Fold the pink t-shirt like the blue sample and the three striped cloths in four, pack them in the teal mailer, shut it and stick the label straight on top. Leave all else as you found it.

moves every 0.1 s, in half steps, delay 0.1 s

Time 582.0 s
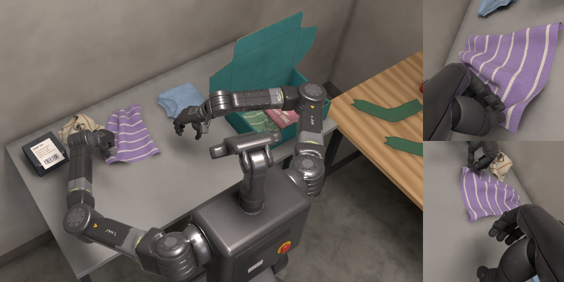C553 R490856522500600500406500534047t515516624i521578625m504578625r488579621l473581609e590814529 L416883519501600502464502407000t515464625i522451625m504452626r487453621l473451609e418833420

R495500496 L503478493
R493500495 L503472488497498501500
R490502494500498500500 L504462484498498499500
R487502495 L503454482498496499500
R483504493502496501500 L502448479
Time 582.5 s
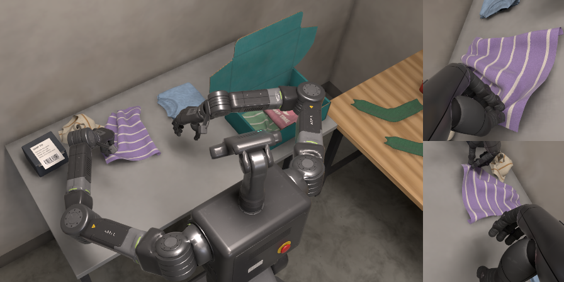C553 R487856521500600499406500533047t515516624i521578625m504578625r488579621l473581609e588814529 L417875517500600500466500406000t515464625i522451625m504452626r487453621l473451609e415830418

R483504493 L503444477499496502500
R481506492500498500500 L502440475499496502500
R480506492500498500500 L502436473500496500500e482468480
R478506491500496500500 L499440471
R478506491500496500500 L497446471498496499500
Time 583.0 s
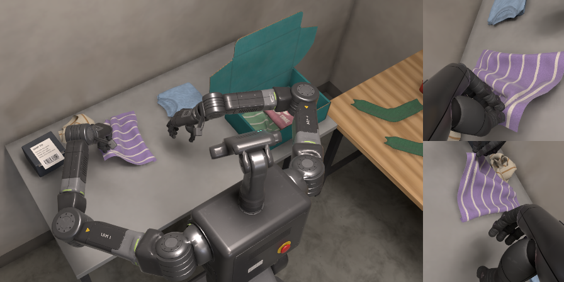C553 R482858520500600500405500531047t515516624i521578625m504578625r488579621l473581609e583815529 L417861511499600500469500405000t515464625i522451625m504452626r487453621l473451609e411824412

R477510493500496500500 L496466468498496499500
R476510495500496500500 L492482467500496500500
R476512495500496500500 L485500462500496500500
R476512495500496500500 L481508462500496500500
R481512494502496501500 L478516463500496500500
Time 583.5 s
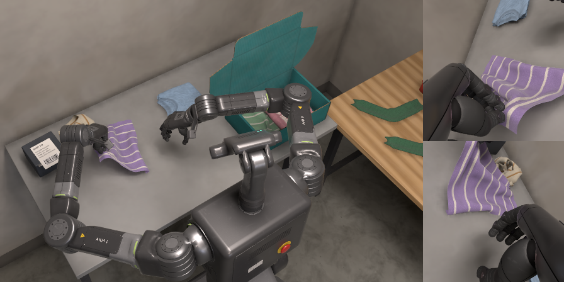C553 R477861519500600499404500528047t515516624i521578625m504578625r488579621l473581609e577817529 L414858504499600500472500404000t515464625i522451625m504452626r487453621l473451609e408823404

R484510496502496501500 L482518469
R491506496 L488516478500498500500
R496504498 L493510486
hold
hold
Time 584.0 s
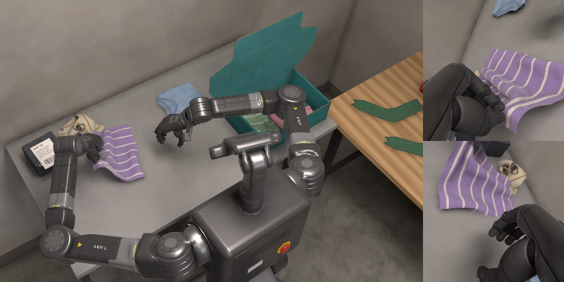C553 R474863518500600500403500526047t515516624i521578625m504578625r488579621l473581609e575818529 L410862498500600500474500403000t515464625i522451625m504452626r487453621l473451609e407824399

hold
hold
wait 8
L506494500
L508488501
L516478504
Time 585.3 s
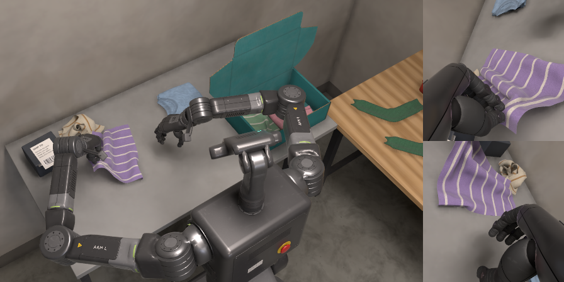C553 R474863518500600500403500526047t515516624i521578625m504578625r488579621l473581609e575818529 L411861498500600500474500403000t515464625i522451625m504452626r487453621l473451609e407824399

L519468506
L529456508
L535448510
L540442512
L541442515
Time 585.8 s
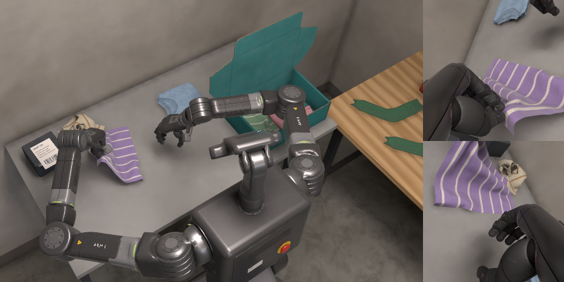C553 R474863518500600500403500526047t515516624i521578625m504578625r488579621l473581609e575818529 L417851500500600500474500403000t515464625i522451625m504452626r487453621l473451609e407821402

L545440516e501470529
L546440514
L548442515
L548444515
L547446517
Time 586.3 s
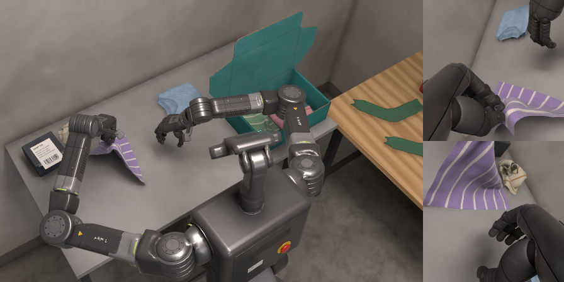C553 R474863518500600500403500526047t515516624i521578625m504578625r488579621l473581609e575818529 L427839504499600500474500403000t515464625i522451625m504452626r487453621l473451609e408814409

L543450516
L538458513
L530468510
L521476506
L514484503
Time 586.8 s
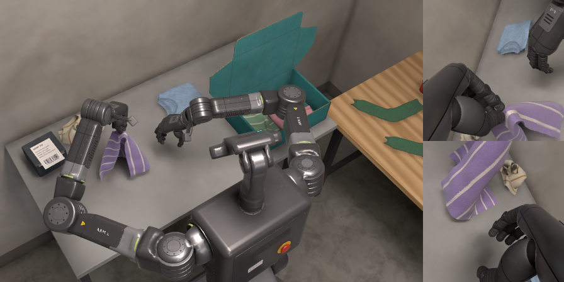C553 R474863518500600500403500526047t515516624i521578625m504578625r488579621l473581609e575818529 L436828507499600500474500403000t515464625i522451625m504452626r487453621l473451609e410810415

L508490501
hold
hold
hold
hold
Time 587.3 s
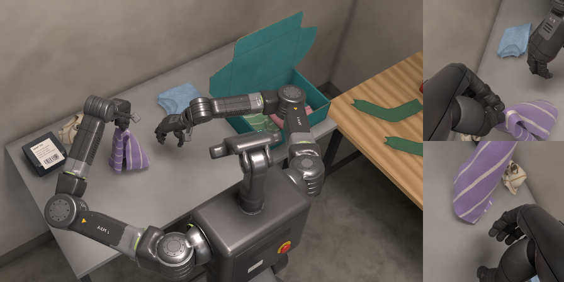C553 R474863518500600500403500526047t515516624i521578625m504578625r488579621l473581609e575818529 L437827508499600500474500403000t515464625i522451625m504452626r487453621l473451609e410809416

hold
hold
hold
hold
hold
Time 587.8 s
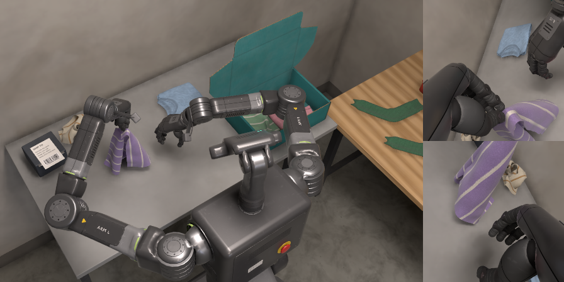C553 R474863518500600500403500526047t515516624i521578625m504578625r488579621l473581609e575818529 L437827508500600500474500403000t515464625i522451625m504452626r487453621l473451609e410809416

hold
hold
hold
hold
hold
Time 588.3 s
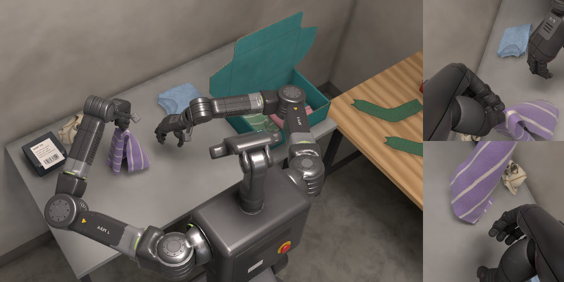C553 R474863518500600500403500526047t515516624i521578625m504578625r488579621l473581609e575818529 L437827508500600500474500403000t515464625i522451625m504452626r487453621l473451609e410809416

hold
hold
hold
hold
hold
